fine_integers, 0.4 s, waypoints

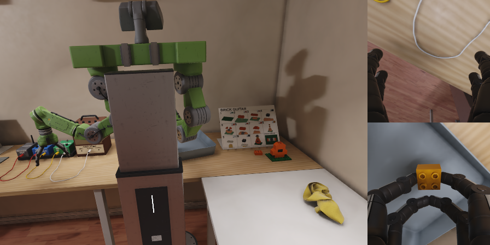R 392 -70 121, 7 -4 -100, 60 80 1, 24, tips 19 -19 145, 18 21 146, -18 5 141, -18 -5 140. L 155 568 135, 0 0 -100, 51 -86 0, 126, tips 18 74 147, 18 -74 147, -18 -74 147, -18 74 147. Base. Camera -912 -102 673, 94 -6 -33, -8 -100 -4
39201,-7002,12123,9651,29049,-188,2440,1874,-1947,14540,1842,2093,14567,-1842,487,14063,-1842,-459,14046,15505,56830,13461,30292,8301,-50,12610,1842,7400,14658,1842,-7407,14654,-1842,-7407,14654,-1842,7408,14654,0,0,0

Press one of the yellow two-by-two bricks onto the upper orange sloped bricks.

38936,-21984,12277,13255,27601,-617,943,1837,1440,12709,1842,-2655,11646,-1842,-2329,12114,-1842,2329,12101,15501,56847,13463,30306,8306,-56,12610,1842,7402,14657,1842,-7410,14652,-1842,-7410,14652,-1842,7410,14653,6,0,1
